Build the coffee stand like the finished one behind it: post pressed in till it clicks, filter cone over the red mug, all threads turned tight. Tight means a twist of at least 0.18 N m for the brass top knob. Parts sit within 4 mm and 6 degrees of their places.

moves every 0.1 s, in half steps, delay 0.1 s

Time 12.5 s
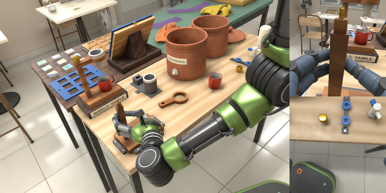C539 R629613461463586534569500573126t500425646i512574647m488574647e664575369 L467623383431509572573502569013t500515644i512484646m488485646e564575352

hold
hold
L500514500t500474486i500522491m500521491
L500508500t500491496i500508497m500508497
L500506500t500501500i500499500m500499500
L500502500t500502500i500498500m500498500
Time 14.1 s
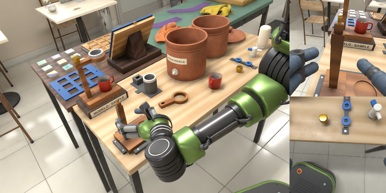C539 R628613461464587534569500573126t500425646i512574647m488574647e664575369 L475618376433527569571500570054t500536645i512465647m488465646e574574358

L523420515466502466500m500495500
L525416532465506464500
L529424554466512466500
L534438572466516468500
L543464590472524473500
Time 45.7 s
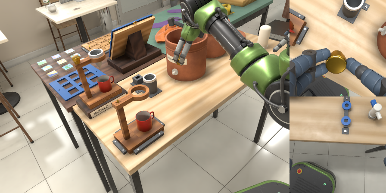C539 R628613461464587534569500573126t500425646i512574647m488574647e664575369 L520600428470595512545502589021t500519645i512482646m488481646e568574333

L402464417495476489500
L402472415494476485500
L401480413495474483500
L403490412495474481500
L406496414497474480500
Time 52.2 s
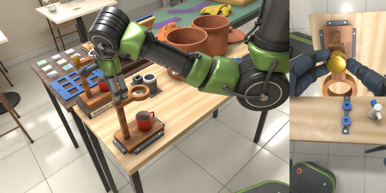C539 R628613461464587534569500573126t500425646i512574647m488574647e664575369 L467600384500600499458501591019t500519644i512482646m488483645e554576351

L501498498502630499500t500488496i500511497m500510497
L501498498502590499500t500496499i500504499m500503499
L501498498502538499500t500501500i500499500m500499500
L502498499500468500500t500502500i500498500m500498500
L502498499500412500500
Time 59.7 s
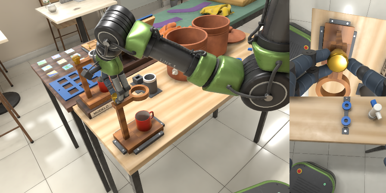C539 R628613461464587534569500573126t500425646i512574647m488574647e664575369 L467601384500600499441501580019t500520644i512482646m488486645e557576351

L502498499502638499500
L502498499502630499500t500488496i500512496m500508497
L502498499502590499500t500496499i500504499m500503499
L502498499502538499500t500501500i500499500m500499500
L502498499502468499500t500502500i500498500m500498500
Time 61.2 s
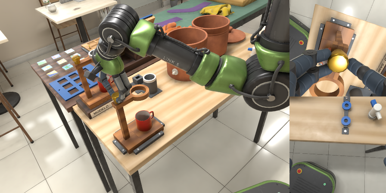C539 R628613461464587534569500573126t500425646i512574647m488574647e664575369 L467601384500600500427500568019t500520643i512483646m488486645e558576350

L502498499502634499500t500477490
L502498499502638499500
L502498499502630499500m500518492
L502498499502592499500
hold
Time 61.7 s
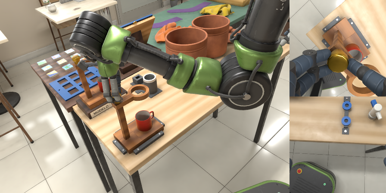C539 R628613461464587534569500573126t500425646i512574647m488574647e664575369 L467601384500600499516501599018t500520643i512483646m488486645e546575353

L502496499502516499500
hold
hold
Lt500483493i500516494m500514494
L502498499500490500500t500494498i500505498m500505498
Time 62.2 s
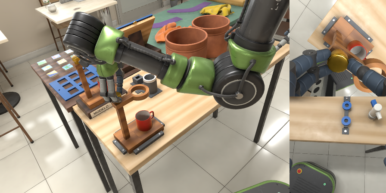C539 R628613461464587534569500573126t500425646i512574647m488574647e664575369 L467601384500600500529500596018t500520644i512483646m488486645e542574353

L501498498500452500500t500501500i500499500m500499500
L503498497500408500500t500502500i500498500m500498500
L503498497502378501500
L502498499501366502500i500499500
L501498498501364502500
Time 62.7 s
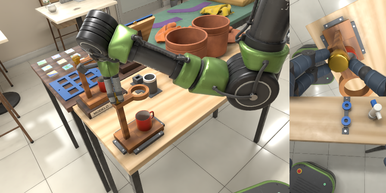C539 R628613461464587534569500573126t500425646i512574647m488574647e664575369 L467601384501600500475501597024t500523644i512481646m488484646e549575352

L499498498501372502500t500503501i500502501m500498501
L499498498501410504500t500494499i500505499m500505499
L500498500501462504500t500483495i500513496m500513496
L502500499501532502500t500474489i500518492m500519492
L503500497500588500500t500477490
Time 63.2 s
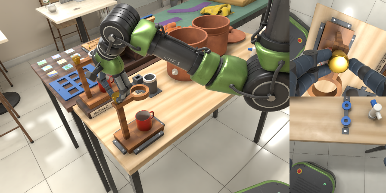C539 R628613461464587534569500573126t500425646i512574647m488574647e664575369 L467601384500600500420500560020t500522644i512484645m488485646e559576350

L503500497500622500500t500476490i500518493m500520492
L502498499502634499500t500477490
L502498499502638499500t500479492i500516494m500518493
L502498499502630499500t500483494i500513496m500514495
L502498499502590499500t500494498i500505498m500505498
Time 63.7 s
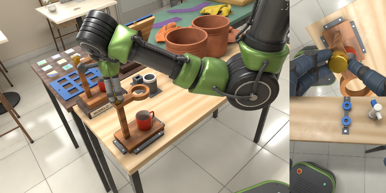C539 R628613461464587534569500573126t500425646i512574647m488574647e664575369 L467601384500600499498501600019t500521644i512484645m488486646e549575352

L502498499502538499500t500501500i500499500m500499500
L502498499500468500500t500502500i500498500m500498500
L501500498500412500500
L503500497500378500500
L503498497502366501500
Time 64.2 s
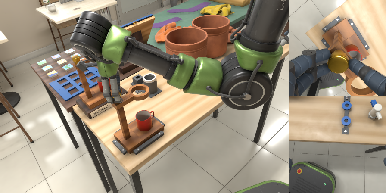C539 R628613461464587534569500573126t500425646i512574647m488574647e664575369 L467601384500600499495501600024t500524644i512481646m488483646e546575353

L502498499501364502500
L499496498501372502500t500503502i500501501m500499501
L499496498501410504500t500493499i500505499m500506499
L499498498501462504500t500482494i500513496m500514495
L502500499501532502500t500473488i500519492m500521491
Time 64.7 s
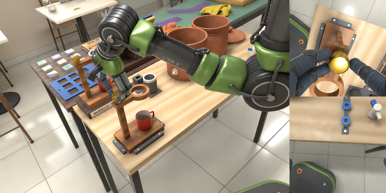C539 R628613461464587534569500573126t500425646i512574647m488574647e664575369 L467601384500600500419500559022t500523645i512483646m488484646e558576351

L502500499500588500500t500476489
L501498498500622500500i500519492m500520491
L502498499502634499500t500477490
L502498499502638499500
L502498499502630499500t500482493i500514495m500515494
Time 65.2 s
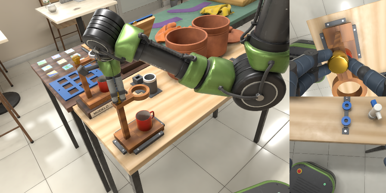C539 R628613461464587534569500573126t500425646i512574647m488574647e664575369 L467601384500600499478501597019t500521644i512484645m488485646e552576352

L502498499502592499500t500494498i500505498m500505498
L502498499502538499500t500501500i500499500m500499500
L502498499500468500500t500502500i500498500m500498500
L504498499500412500500
L504498499500378500500
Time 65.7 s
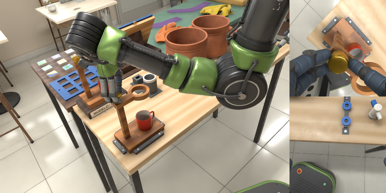C539 R628613461464587534569500573126t500425646i512574647m488574647e664575369 L467601384500600500520500598023t500523644i512482646m488483646e544575353

L501498498502366501500
L501498498501362502500
L499498498501370504500t500503502i500498501m500499501
L499496498501410504500t500493499i500506499m500506499
L499498498501462504500t500482494i500514496m500514495
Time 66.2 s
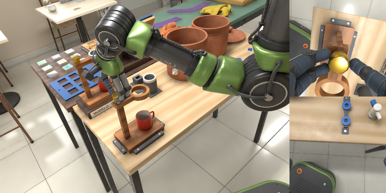C539 R628613461464587534569500573126t500425646i512574647m488574647e664575369 L467601384501600500425501566026t500525645i512481646m488482646e557576351

L501498498501532502500t500474488i500520492m500521491
L502498499500588500500t500476489
L502498499500622500500i500519492m500520492
L500498500502634499500
L502498499502638499500
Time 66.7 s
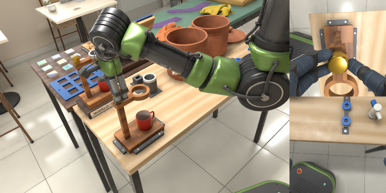C539 R628613461464587534569500573126t500425646i512574647m488574647e664575369 L467601384500600499458501591019t500521643i512484645m488485646e555576351

L502498499502630499500t500482493i500514494m500515494
L502498499502590499500t500494498i500505498m500505498
L502498499502538499500t500501500i500499500m500499500
L502498499502468499500t500502500i500498500m500498500
L503498497500412500500
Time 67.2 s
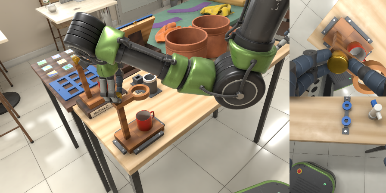C539 R628613461464587534569500573126t500425646i512574647m488574647e664575369 L467601384500600500524500597022t500522644i512482646m488483646e543574353

L503498497500378500500
L502498499501366502500
L502498499501364502500
L499498498501372504500
L499496498501410504500i500501500
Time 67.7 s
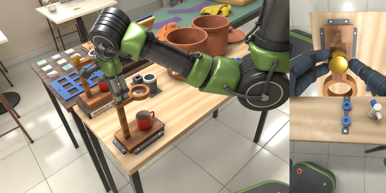C539 R628613461464587534569500573126t500425646i512574647m488574647e664575369 L467601384501600500438501578025t500523644i512481646m488482646e555576351

L499496498501454504500
hold
Lm500501500
hold
L502500499t500500502i500500501m500499501
Lt500499502
L501500498500508500500t500498501m500499500
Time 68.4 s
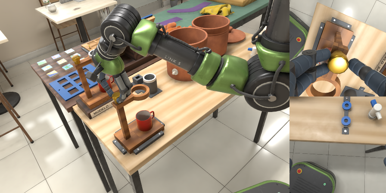C539 R628613461464587534569500573126t500425646i512574647m488574647e664575369 L467601384499600500418499557025t500523644i512482646m488482646e559576350

L501500498499546498500t500496500
L503500497499590498500t500495499i500504499m500505499
L502500499500622500500t500485494i500512496m500513496
L502498499502634499500t500476489i500520492m500519493
L502498499502638499500t500476489i500520492m500518493
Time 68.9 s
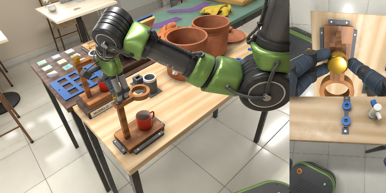C539 R628613461464587534569500573126t500425646i512574647m488574647e664575369 L467601384500600499449501586021t500521645i512482646m488483646e555576351

L502496499502630499500t500483493i500514495m500513495
L502496499502590499500t500495499i500505499m500504499
L502496499502538499500t500501500i500499500m500499500
L501496498502468499500t500503500i500498500m500498500
L503498497500412500500t500503500i500497500m500497500
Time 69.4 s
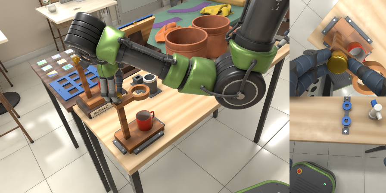C539 R628613461464587534569500573126t500425646i512574647m488574647e664575369 L467601384500600500525500597022t500521645i512482647m488483646e543574353

L503498497500378500500
L502498499501366502500
L500498500501364502500
L499498498501372504500t500497501i500503500m500502501
L499498498501410504500
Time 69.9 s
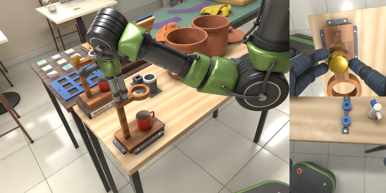C539 R628613461464587534569500573126t500425646i512574647m488574647e664575369 L467601384501600499446501584027t500524645i512479647m488480646e555576351

L499498498501462504500t500496500m500502500
L502498499500532500500t500495498i500504499m500504498
L504500499500588500500t500487495i500510496m500510496
L501500498500622500500t500482492i500515494m500514494
L502498499502634499500t500480491i500515494m500515494
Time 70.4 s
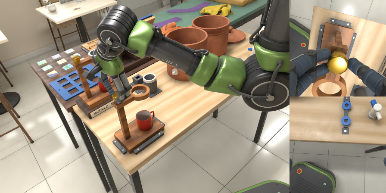C539 R628613461464587534569500573126t500425646i512574647m488574647e664575369 L467601384500600499433501574022t500521645i512483646m488483646e557576351

L502496499502638499500t500478490i500517493m500517493
L502496499502630499500t500483493i500514495m500514495
L502496499502592499500t500494498i500505498m500505498
L502496499502538499500t500501500i500499500m500499500
L501496498502468499500t500502500i500498500m500498500
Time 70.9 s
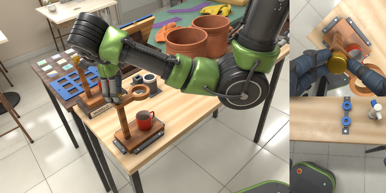C539 R628613461464587534569500573126t500425646i512574647m488574647e664575369 L467601384500600500522500598020t500520644i512483646m488483646e544575353

L503498497500412500500t500502500i500498500m500498500
L503498497500378500500
L504498499501366502500
L502498499501364502500
L499498498501372502500t500502501i500502501m500502501
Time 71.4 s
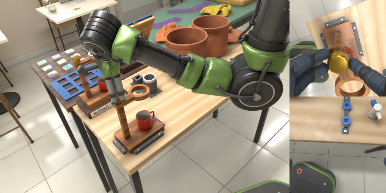C539 R628613461464587534569500573126t500425646i512574647m488574647e664575369 L467601384501600499465501594026t500523644i512480646m488480646e552576352

L499498498501410504500t500495499i500504499m500504499
L499498498501462504500t500486495i500511496m500511496
L502498499501532502500t500475490i500518493m500518493
L502498499500588500500t500475489i500519492m500519492
L502498499500622500500m500518493
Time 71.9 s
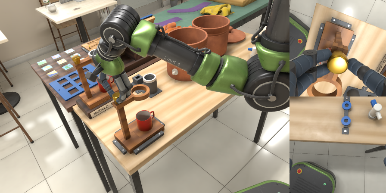C539 R628613461464587534569500573126t500425646i512574647m488574647e664575369 L467601384500600500423500563020t500520644i512483646m488483645e559576350

L502498499502634499500i500520492m500518493
L502498499502638499500
L501498498502630499500t500483493i500515495m500514495
L501496498502590499500t500494498i500505498m500505498
L502496499502538499500t500501500i500499500m500499500
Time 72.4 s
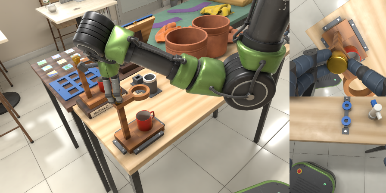C539 R628613461464587534569500573126t500425646i512574647m488574647e664575369 L467601384500600500508500600019t500520644i512483646m488484645e546575353

L502498499500468500500t500502500i500498500m500498500
L501498498500412500500
L501498498500378500500
L501498498501366502500
L502498499501364502500t500499500
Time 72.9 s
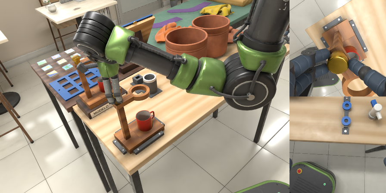C539 R628613461464587534569500573126t500425646i512574647m488574647e664575369 L467601384501600500485501599025t500523644i512481646m488481646e549575352

L501498498501372504500t500503502i500501501m500501501
L500498500503410503500t500493499i500506499m500505499
L500498500502462501500t500483494i500513496m500513496
L502498499500532500500t500474488i500520492m500519492
L501498498500588500500t500477489m500519492
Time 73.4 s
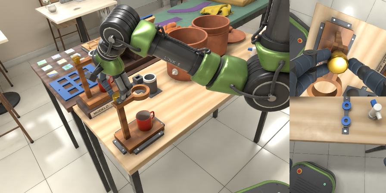C539 R628613461464587534569500573126t500425646i512574647m488574647e664575369 L467601384500600500419500558021t500521644i512483646m488483646e559576350

L501498498500622500500t500477490i500520492m500519493
L502498499502634501500m500519492
L502498499502638501500
L502496499502630499500
L502496499502592499500
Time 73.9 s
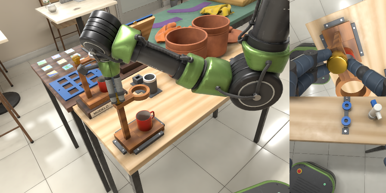C539 R628613461464587534569500573126t500425646i512574647m488574647e664575369 L467601384500600500488500599019t500520644i512483646m488484645e549575352

hold
L502496499502516499500
hold
L503496497
Lt500483493i500515494m500515494
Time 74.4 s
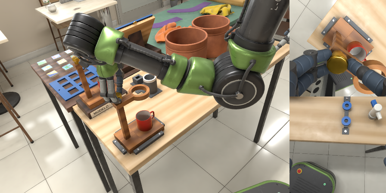C539 R628613461464587534569500573126t500425646i512574647m488574647e664575369 L467601384500600500529500596019t500520644i512483646m488484645e542574353

L503498497500498500500t500494498i500505498m500505498
L504498499500490500500t500501500i500499500m500499500
L504498499500452500500t500502500i500498500m500498500
L503498497500410500500
L503498497500380500500
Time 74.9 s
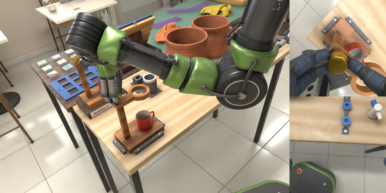C539 R628613461464587534569500573126t500425646i512574647m488574647e664575369 L467601384500600500513500599024t500522644i512481646m488482646e544575353

L502498499501370502500
L502498499501366502500
L499498498501374504500t500503501i500501501m500500501
L499498498501412504500t500493499i500506499m500505499
L499498498501464502500t500482494i500514495m500513496
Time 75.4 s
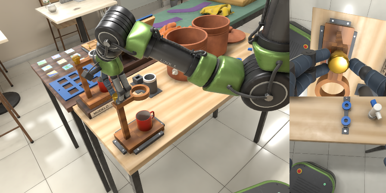C539 R628613461464587534569500573126t500425646i512574647m488574647e664575369 L467601384501600500426501567026t500524644i512481646m488482646e557576351

L502498499500532500500t500474489i500519492m500519492
L501498498500586500500
L502498499500622500500i500520492m500519492
L502498499502634499500
L502498499502638499500
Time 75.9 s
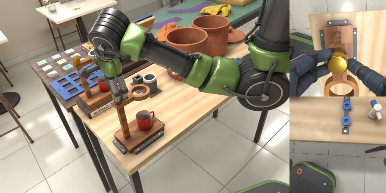C539 R628613461464587534569500573126t500425646i512574647m488574647e664575369 L467601384500600499450501587019t500520643i512484646m488484645e555576351

L502498499502630499500t500482493i500515494m500514495
L502496499502590499500t500494498i500505498m500505498
L502498499502538499500t500501500i500499500m500499500
L502498499502468499500t500502500i500498500m500498500
L503498497500412500500
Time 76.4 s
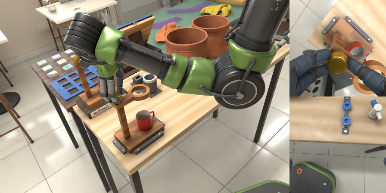C539 R628613461464587534569500573126t500425646i512574647m488574647e664575369 L467601384500600500526500597022t500522644i512482646m488482646e543574353

L503498497500378500500
L501498498501366502500
L501498498501364502500
L499498498501372504500t500504502i500501501m500501501
L500498500501410504500t500494499i500506499m500505499
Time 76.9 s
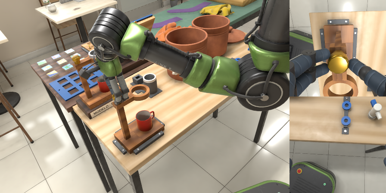C539 R628613461464587534569500573126t500425646i512574647m488574647e664575369 L467601384501600499439501579025t500523644i512481646m488482646e555576351

L500498500501462504500t500482494i500514495m500513496
L502498499501532502500t500474489i500520492m500519492
L501498498500588500500
L502498499500622500500t500477490i500520492m500519492
L502498499502634499500
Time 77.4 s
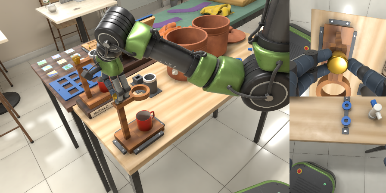C539 R628613461464587534569500573126t500425646i512574647m488574647e664575369 L467601384500600499442501581019t500520644i512484646m488484645e557576351

L502498499502638499500
L502496499502630499500t500482493i500515494m500514495
L502496499502590499500t500494498i500505498m500505498
L502496499502538499500t500501500i500499500m500499500
L502498499502468499500t500502500i500498500m500498500
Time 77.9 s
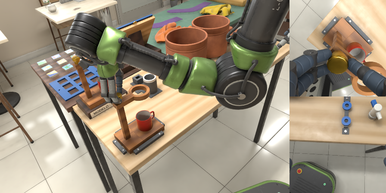C539 R628613461464587534569500573126t500425646i512574647m488574647e664575369 L467601384500600500526500597021t500521644i512483646m488483646e543575353

L503498497500412500500
L503498497500378500500
L503498497500366500500
L502498499501364502500
L499498498501372504500t500503502i500501501m500501501
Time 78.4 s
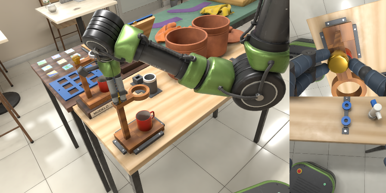C539 R628613461464587534569500573126t500425646i512574647m488574647e664575369 L467601384501600500457501590025t500523644i512481646m488482646e552576352

L499498498501410504500t500493499i500506499m500505499
L499498498501462504500t500482494i500514495m500513495
L502498499501532502500t500474488i500520491m500520491
L502498499500588500500t500476489m500519492
L502498499500622500500i500520492m500519493
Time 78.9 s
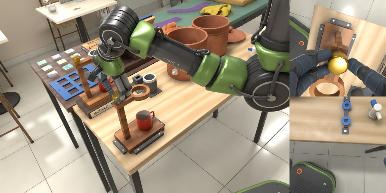C539 R628613461464587534569500573126t500425646i512574647m488574647e664575369 L467601384500600500428500570019t500520644i512484645m488484645e559576350

L502498499502634499500
L502496499502638499500
L502496499502630499500t500482493i500515494m500514494
L502496499502590499500t500494498i500505498m500505498
L502496499502538499500t500501500i500499500m500499500
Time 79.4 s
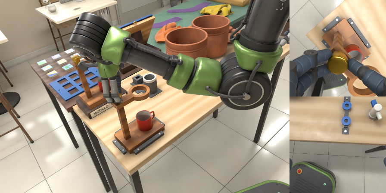C539 R628613461464587534569500573126t500425646i512574647m488574647e664575369 L467601384500600500518500598019t500520644i512484646m488484645e546575353

L502498499502468499500t500502500i500498500m500498500
L504498499500412500500
L503498497500378500500
L503498497501366502500
L501498498501364502500
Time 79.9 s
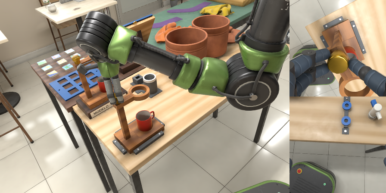C539 R628613461464587534569500573126t500425646i512574647m488574647e664575369 L467601384501600500476501597025t500523644i512481646m488482646e549575352

L499498498501370502500
L498498501501410504500
L500498500501454504500
hold
L501498498
